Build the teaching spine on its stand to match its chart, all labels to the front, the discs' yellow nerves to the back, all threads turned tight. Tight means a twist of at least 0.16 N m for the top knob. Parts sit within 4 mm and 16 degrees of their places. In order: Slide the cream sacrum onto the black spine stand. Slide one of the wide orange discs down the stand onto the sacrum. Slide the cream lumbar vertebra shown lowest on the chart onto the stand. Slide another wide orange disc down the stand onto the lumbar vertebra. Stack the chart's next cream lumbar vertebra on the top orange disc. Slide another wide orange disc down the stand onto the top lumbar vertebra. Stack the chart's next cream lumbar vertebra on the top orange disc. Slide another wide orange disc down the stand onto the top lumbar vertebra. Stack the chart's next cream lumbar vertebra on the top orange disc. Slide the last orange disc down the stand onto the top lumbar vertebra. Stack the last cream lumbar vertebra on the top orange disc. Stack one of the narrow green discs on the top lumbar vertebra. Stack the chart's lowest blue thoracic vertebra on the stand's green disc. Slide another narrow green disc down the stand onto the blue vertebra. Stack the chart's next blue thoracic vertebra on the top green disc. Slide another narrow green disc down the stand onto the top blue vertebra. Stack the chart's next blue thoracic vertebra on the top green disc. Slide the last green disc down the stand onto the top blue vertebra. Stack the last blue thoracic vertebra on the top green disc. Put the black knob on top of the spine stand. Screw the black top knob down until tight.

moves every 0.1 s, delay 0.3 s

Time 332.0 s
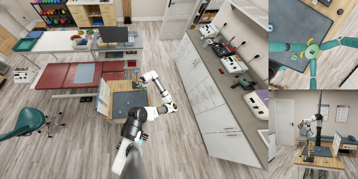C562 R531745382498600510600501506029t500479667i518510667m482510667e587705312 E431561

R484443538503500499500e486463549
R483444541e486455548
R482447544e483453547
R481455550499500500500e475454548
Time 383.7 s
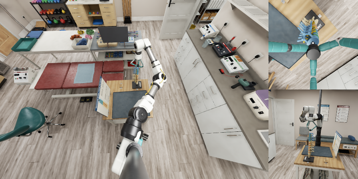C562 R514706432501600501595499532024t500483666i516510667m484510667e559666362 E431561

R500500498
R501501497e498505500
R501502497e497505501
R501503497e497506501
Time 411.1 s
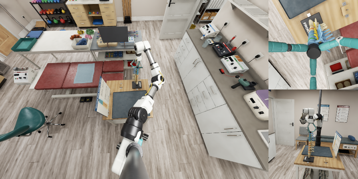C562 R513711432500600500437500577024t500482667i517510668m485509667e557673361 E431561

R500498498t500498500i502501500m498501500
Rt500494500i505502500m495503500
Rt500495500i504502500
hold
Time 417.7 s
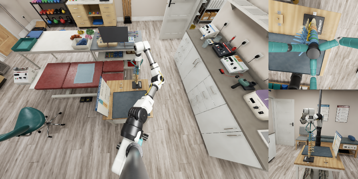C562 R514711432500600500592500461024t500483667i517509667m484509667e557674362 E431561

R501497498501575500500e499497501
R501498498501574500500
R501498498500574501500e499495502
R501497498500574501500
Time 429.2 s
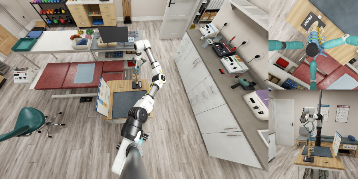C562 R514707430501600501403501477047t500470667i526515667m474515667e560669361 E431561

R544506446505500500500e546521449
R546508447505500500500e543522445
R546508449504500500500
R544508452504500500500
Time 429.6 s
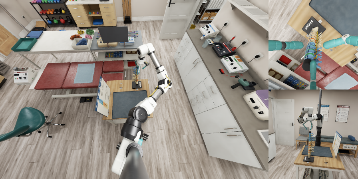C562 R522706417500600508403502476047t500470667i526515667m474515667e574674350 E431561

R538507458504500500500
R530506466503500500500
R518504478
R509501489
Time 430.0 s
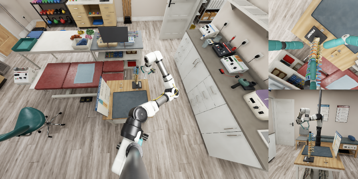C562 R537709402500599514403503476047t500470667i526515667m474515667e587681332 E431561

R502500496
hold
hold
hold
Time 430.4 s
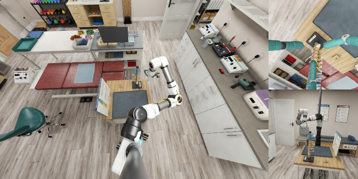C562 R545711394499598518403503477047t500470667i526515667m474515667e592686321 E431561

hold
hold
R497499500
R496500501
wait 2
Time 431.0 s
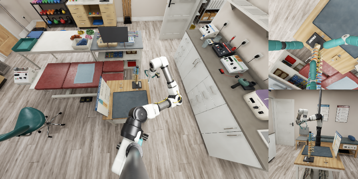C562 R546711394499599517403503477047t500470667i526515667m474515667e592686320 E431561

hold
hold
hold
hold
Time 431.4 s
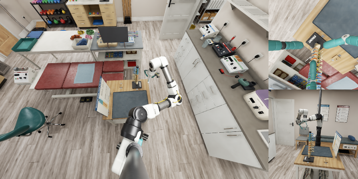C562 R545711394499599517403503477047t500470667i526515667m474515667e592686321 E431561

hold
hold
hold
hold
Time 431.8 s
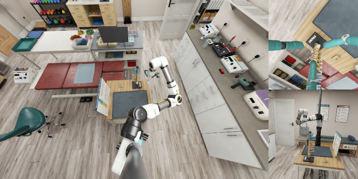C562 R545711394499599517403503477047t500470667i526515667m474515667e592686321 E431561

hold
hold
hold
hold
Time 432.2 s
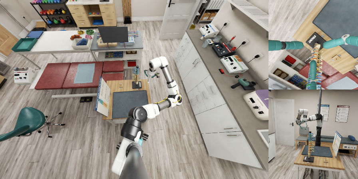C562 R545711394499599517403503477047t500470667i526515667m474515667e592686321 E431561

done
